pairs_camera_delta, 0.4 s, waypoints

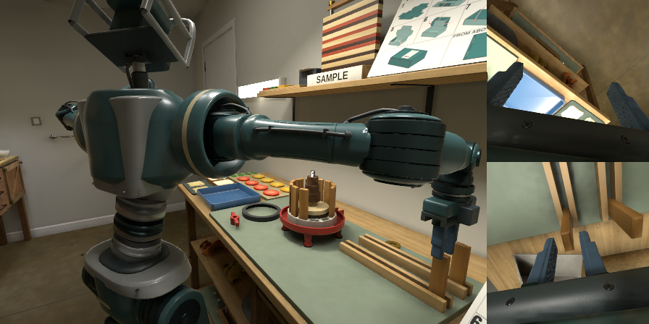R 434 192 557, 2 98 20, 90 -11 43, 30. L -378 -99 1064, 2 98 20, -82 -9 56, 110. Base. Camera 461, -2 -98 -20

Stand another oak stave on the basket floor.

R: position x=+0 y=+22 z=+4 rotation rx=+0.0 ry=+0.0 rz=-0.1 grip=-30 | L: position x=+0 y=+0 z=-1 | base forward=+0 left=+0 turn_left=+0.1
